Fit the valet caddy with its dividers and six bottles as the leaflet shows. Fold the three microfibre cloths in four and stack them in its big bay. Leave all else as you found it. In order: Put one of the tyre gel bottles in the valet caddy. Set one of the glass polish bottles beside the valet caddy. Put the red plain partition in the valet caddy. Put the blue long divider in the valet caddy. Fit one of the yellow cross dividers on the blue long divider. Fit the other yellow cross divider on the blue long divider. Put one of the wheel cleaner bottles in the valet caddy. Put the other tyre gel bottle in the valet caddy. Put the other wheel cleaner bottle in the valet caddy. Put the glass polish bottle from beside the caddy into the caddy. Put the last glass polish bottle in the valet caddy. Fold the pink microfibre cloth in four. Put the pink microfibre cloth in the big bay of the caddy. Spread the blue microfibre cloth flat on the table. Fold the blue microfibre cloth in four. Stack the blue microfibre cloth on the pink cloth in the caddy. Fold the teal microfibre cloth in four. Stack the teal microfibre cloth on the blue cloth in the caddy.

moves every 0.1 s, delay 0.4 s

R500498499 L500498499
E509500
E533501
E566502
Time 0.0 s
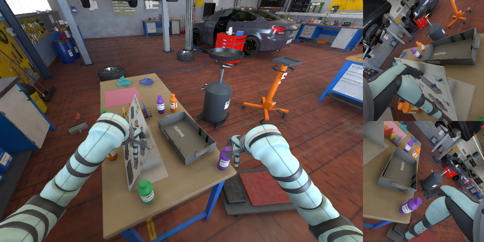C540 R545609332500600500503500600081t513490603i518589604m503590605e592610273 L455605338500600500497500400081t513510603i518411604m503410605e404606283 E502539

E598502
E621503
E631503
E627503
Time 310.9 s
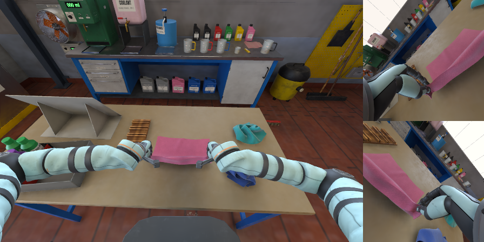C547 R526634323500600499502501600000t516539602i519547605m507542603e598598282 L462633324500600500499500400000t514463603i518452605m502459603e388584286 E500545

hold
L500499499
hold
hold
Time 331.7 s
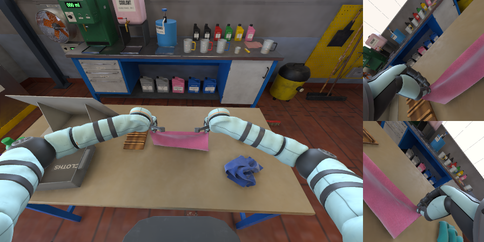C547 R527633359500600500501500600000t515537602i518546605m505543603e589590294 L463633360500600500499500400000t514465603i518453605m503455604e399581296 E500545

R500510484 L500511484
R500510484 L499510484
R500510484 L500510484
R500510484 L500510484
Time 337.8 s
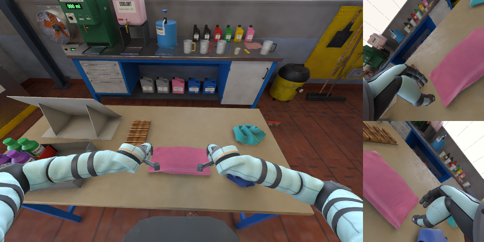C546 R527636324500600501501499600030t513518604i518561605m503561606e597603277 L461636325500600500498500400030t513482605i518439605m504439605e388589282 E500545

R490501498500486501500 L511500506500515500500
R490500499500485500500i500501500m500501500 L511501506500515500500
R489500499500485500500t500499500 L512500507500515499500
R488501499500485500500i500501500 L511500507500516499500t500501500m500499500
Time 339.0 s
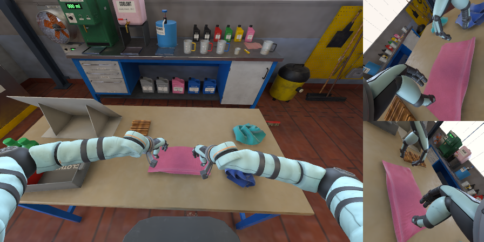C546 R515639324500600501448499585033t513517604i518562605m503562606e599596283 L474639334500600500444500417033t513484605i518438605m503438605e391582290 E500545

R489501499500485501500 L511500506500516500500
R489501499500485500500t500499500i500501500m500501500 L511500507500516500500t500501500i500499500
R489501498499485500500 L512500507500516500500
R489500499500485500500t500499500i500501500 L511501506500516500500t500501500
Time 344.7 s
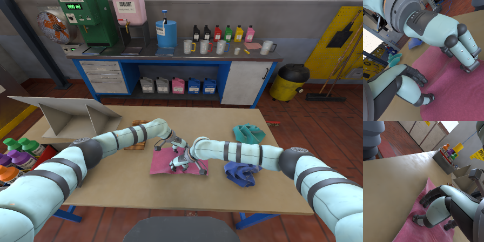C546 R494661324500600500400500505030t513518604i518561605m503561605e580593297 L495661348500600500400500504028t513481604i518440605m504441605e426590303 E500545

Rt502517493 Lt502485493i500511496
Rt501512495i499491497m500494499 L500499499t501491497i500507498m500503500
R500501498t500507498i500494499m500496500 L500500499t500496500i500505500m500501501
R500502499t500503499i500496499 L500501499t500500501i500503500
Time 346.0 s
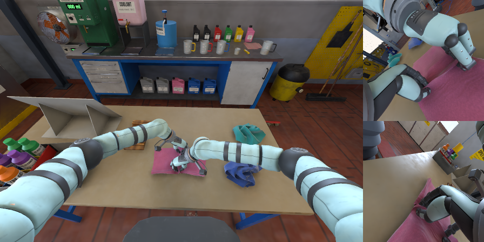C546 R494661324499600500400499505006t514532603i517549604m503553604e580594297 L495662348500600500400500504003t513467603i517452604m504451604e426590303 E500545

Rt504528483i500481491m501492497 L499501499t502478489i499514494m500508497
Rt504529482i499480490m501492496 Lt504472483i499519491m501510496
R500502498m500491496 Lt505471482i500520490
Rt504529482 Lt505470481m501510495
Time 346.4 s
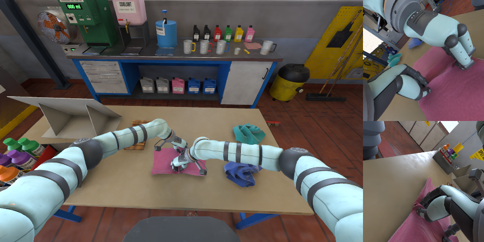C546 R494662324500600500400500505001t514536602i518548604m503550603e579594297 L495662348500600500400500504000t514464603i517453604m503452604e426590303 E500545

L500502499i499521489m500510495
Ri499479490
Lm500511495
hold
Rm501491496 L499501499
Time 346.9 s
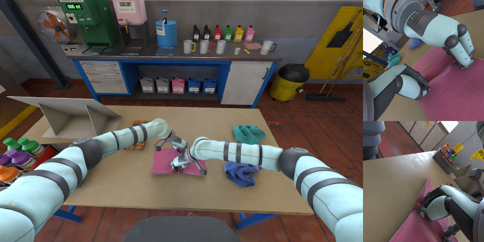C546 R494662324500600500400500505000t514536602i517549604m503549603e579594297 L495661348500600500400500504000t515462602i517452605m504453604e426590303 E500545

Rt504530482
hold
Rm500490496
hold
R500502498t504530481
R500499498i498478489 L499499499
R500496498 L499495499
R500492499 L498491500i499523488m499511494
R500488499 L499488499
R500486498m500490495 L500486498
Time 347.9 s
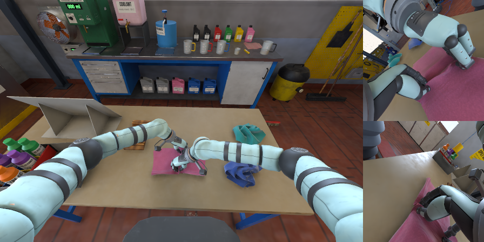C546 R494661324500600500400500505000t514536603i518548604m504549604e580593297 L495661348500600500400500504000t515462602i517452605m505453604e426590303 E500545

R500486498 L500486498i499523488
R500486499 L500486500
R500486499 L500486500
R500486499 L500486499
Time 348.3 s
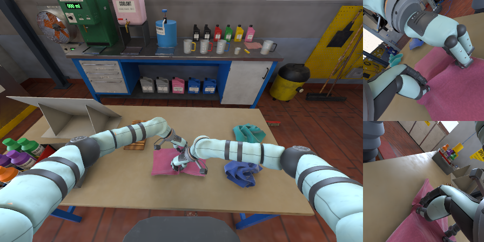C546 R494659324500600500400500505000t514536603i518548604m504549604e581592297 L495658348500600500400500504000t515461602i517452605m504453605e424588303 E500545

R500486499 L499486499
R499486498 L499486499
R499486498 L500486499499500501500
R500488499 L500487499
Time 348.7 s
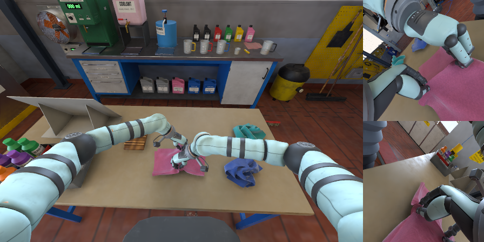C546 R494653324500600500400500505000t514536603i518548604m504549604e582589299 L495653348500600500400500504000t515461601i517452605m503453605e422585304 E500545

R500490499 L500489499500500500500
R500491499 L500491499
R500493498 L500493499
R500496498
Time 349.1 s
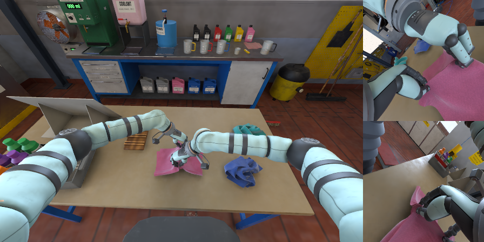C546 R494647323500600500400500505000t514536603i518548604m504549604e583586300 L495647348499600500400499505000t515461601i517452605m503453605e420582305 E500545

hold
hold
hold
R500494499 L500494499
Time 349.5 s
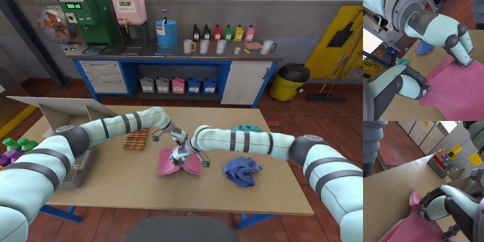C546 R494644323500600500400500505000t514536603i518548604m504549604e584584301 L495644348499600500400499505000t515461601i517452605m503453605e419580306 E500545

R500490499 L500489499
R500486499 L500485499
R500483498 L500483499
R499481498 L500482499
R499481499 L500481499
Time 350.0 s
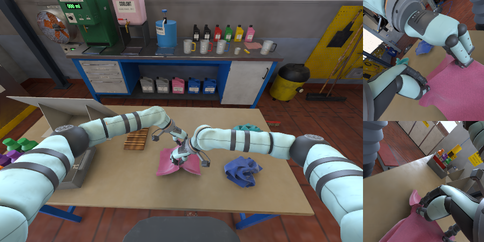C546 R494643323500600500400500505000t514536603i518548604m504549604e584583301 L495643348499600499400499505000t515461601i517452605m503453605e419579306 E500545

R500480499 L500480499e496487503
R500480499 L500480499e498487504
R500480499 L500480499e497489502
R500481498 L500481499500500499500e497490502
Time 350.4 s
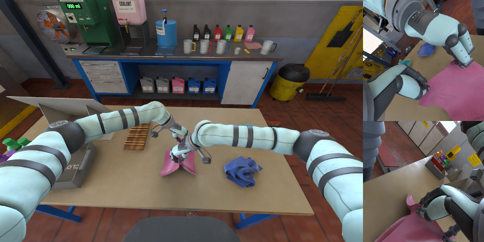C546 R494636323500600500400500505000t514536603i518548604m504549604e585579302 L495636348499600500400499505000t515461601i517452605m503453605e417576307 E500545

R499481498 L500481498e498490502
R500481499 L499481499
R500481499 L500482499
R500485498 L501485498
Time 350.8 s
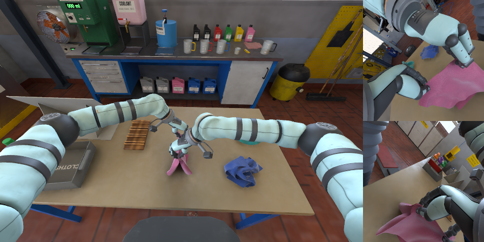C546 R494628323500600500400500505000t514536603i518548604m504549604e586574304 L495628348499600500400499505000t515461601i517452605m503453605e415570308 E500545

R500488499 L500488499
R500491499 L500490500
R500495499 L500494499
R500497499
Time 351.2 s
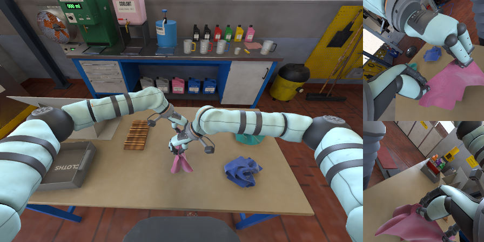C546 R494620323500600500400500505000t514536603i518548604m504549604e587569305 L495620348500600500400500505000t515461601i517452605m503453605e414565309 E500545

hold
hold
hold
hold
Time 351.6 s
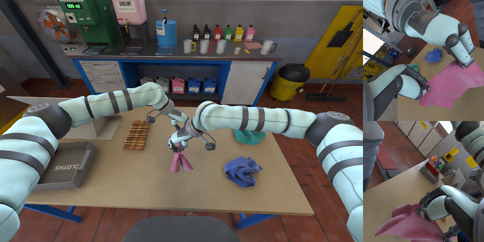C546 R494616323500600500400500505000t514536603i518548604m504549604e587567306 L495616348500600500400500505000t515461601i517452605m503453605e413563309 E500545

hold
hold
hold
hold
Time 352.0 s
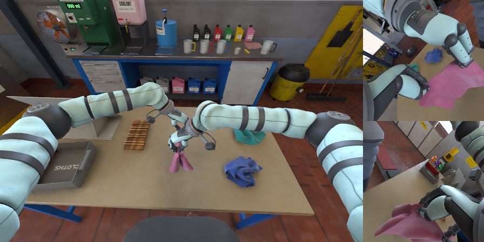C546 R494616323500600500400500504000t514536603i518548604m504549604e587566306 L495616348500600500400500505000t515461601i517452605m503453605e413563309 E500545

hold
hold
hold
hold
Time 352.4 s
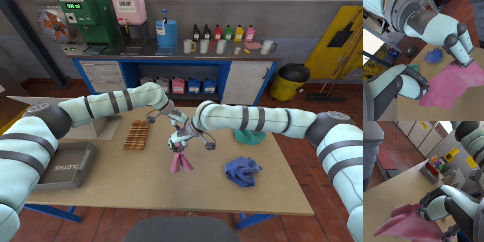C546 R494616323500600500400500504000t514536603i518548604m504549604e587566306 L495616348500600500400500505000t515461601i517452605m503453605e413563309 E500545

hold
hold
hold
hold
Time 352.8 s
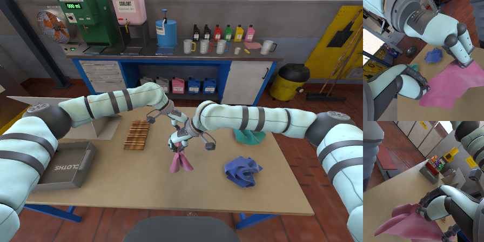C546 R494616323500600500400500504000t514536603i518548604m504549604e587566306 L495616348500600500400500505000t515461601i517452605m503453605e413563309 E500545

hold
R499499498 L499498499
R495499497 L495498498
R490498496 L490498496
R485497494 L485498495501499500500
R481497493500499500500 L481497494
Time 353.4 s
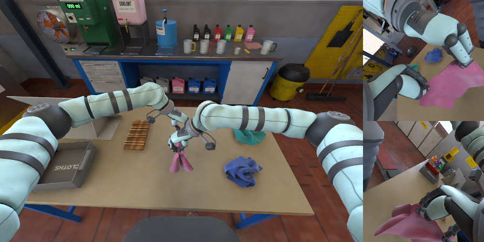C546 R494616323500600500400500504000t514536603i518548604m504549604e587566306 L495616348500600500400500505000t515461601i517452605m503453605e413563309 E500545

R479498493 L479497493500499500500
R479498493500499500500 L478498493
R479497492 L479498494500499500500
R480499492500499500500 L480498494
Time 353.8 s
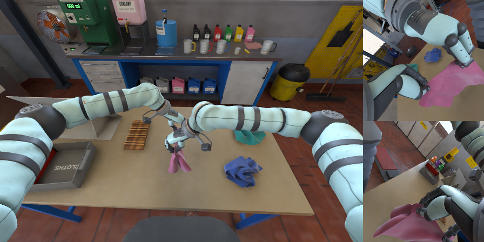C546 R490616322500600500400500504000t514536603i518548604m504549604e584566307 L491616347500600500400500504000t515461601i517452605m503453605e409563308 E500545

R482504493 L481502494500499501500
R484509494501499501500 L483508495
R488514496 L487514497
R494517498 L493518498
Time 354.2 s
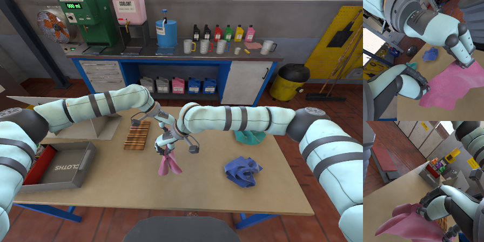C546 R481616320500600500400500503000t514536603i518548604m504549604e576567310 L482616344500600500400500503000t515461601i517452605m503453605e401563304 E500545

R501519498500500500500 L499520499
R506520498 L505519499
R510518498 L511517499
R514515498 L514515499
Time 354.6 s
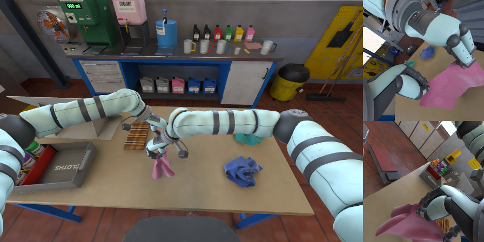C546 R473620318500600500400500501000t514536603i518548604m504549604e569570311 L474620342500600501400500502000t515461601i517452605m503453605e395564300 E500545

R517514498 L516514498
R518514499 L517513499
R518513498 L518513499e515507506
R518512498 L518513499
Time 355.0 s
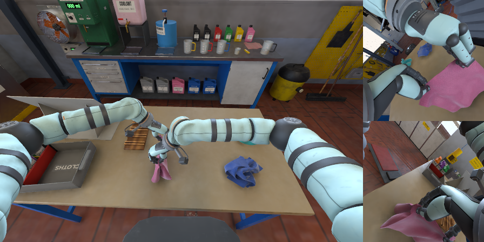C546 R475629318500600500400500501000t514536603i518548604m504549604e570576309 L475629342500600500400500502000t515461601i517452605m503453605e398570300 E500545

R517512499 L518511499
R517512498 L518511499
R518511498 L518511499
R518511498 L518511498
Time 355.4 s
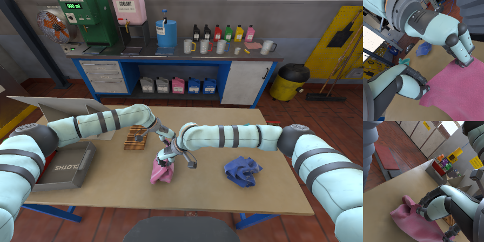C546 R482636317500600500400500502000t514536603i518548604m504549604e576579306 L482636342499600500400499502000t515461601i517452605m503453605e403574302 E500545

R519511499 L518510499
R519510498 L518510499
R518510498 L519510499
R518511498 L519510499
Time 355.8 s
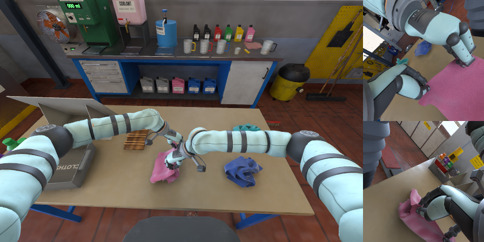C546 R491642317500600500400500501000t514536603i518548604m504549604e584582301 L491642342499600500400499502000t515461601i517452605m503453605e412579304 E500545

R518510498 L518510499
R518510498 L518510499
R518510498 L518510499
R519510498 L518509499
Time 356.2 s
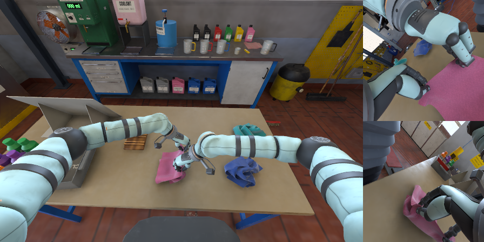C546 R498647317500600500400500501000t514536603i518548604m504549604e589584299 L498647342499600500400499502000t515461601i517452605m503453605e418582305 E500545

R517509499 L517508499
R514507498 L514507499
R510505498 L510505499
R507504499 L507503499
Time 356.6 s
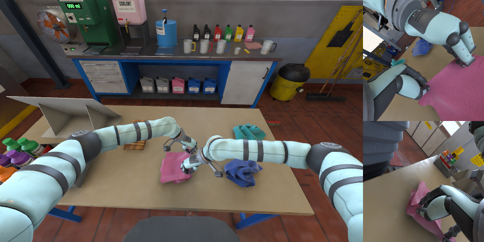C546 R506652317500600500400500501000t514536603i518548604m504549604e594585295 L507652342499600500400499502000t515461601i517452605m503453605e427585305 E500545

R503501499 L503501499
hold
hold
R499499498
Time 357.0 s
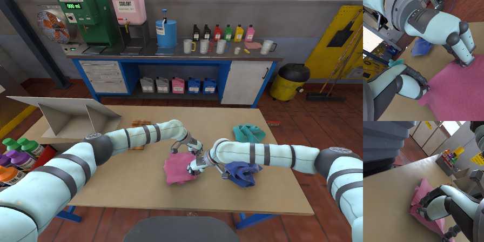C546 R513656317500600500400500501000t514536603i518548604m504549604e598585291 L513656342499600500400499502000t515461601i517452605m503453605e434588305 E500545

hold
hold
R497493499 L497493500
R493487500 L494487500
R491482500 L491482501500499499500e488488505
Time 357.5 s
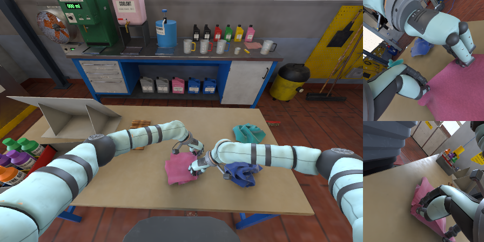C546 R514657317500600500400500501000t514536603i518548604m504549604e598585291 L514657342499600500400499502000t515461601i517452605m503453605e436588304 E500545

R489478501 L489478501
R488476501 L488476501
R487476501 L487476501
R487476501 L487475502
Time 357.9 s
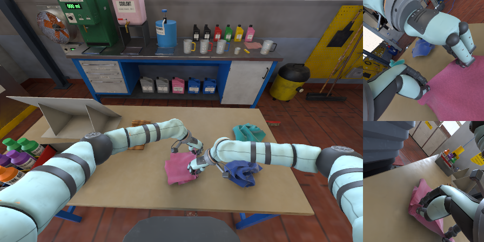C546 R512652317500600500400500502000t514536603i518548604m504549604e598583293 L512652342500600500400500501000t515461601i517452605m503453605e432585306 E500545

R487476501 L487475502
R486476501 L486475502
R486476502 L485475502
R486477502 L485476502
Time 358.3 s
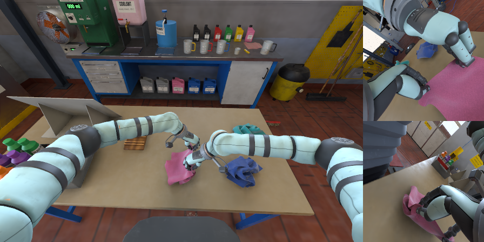C546 R507642319500600500400500502000t514536603i518548604m504549604e596578297 L507643343500600501400500501000t515461601i517452605m503453605e425579308 E500545

R486477502 L485476503
R486476502 L486476503
R487476502 L487476503
R490478502 L490477503
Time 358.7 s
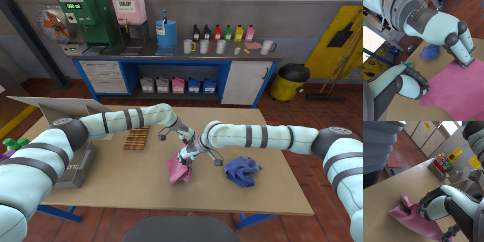C546 R501633320500600500400500501000t514536603i518548604m504549604e593575300 L502634344500600500400500501000t515461601i517452605m503453605e419575308 E500545

R493480502 L493479503
R496484501 L496483502
R498488500 L498487501
L499492500
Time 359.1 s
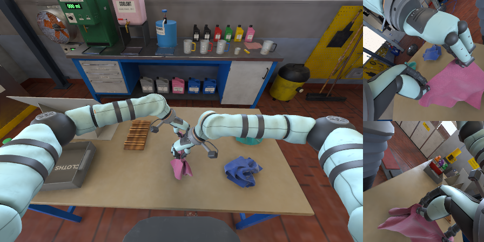C546 R495623321500600500400500501000t514536603i518548604m504549604e588568305 L496623346500600500400500501000t515461601i517452605m503453605e413568308 E500545

R500497499
L500498499
hold
hold
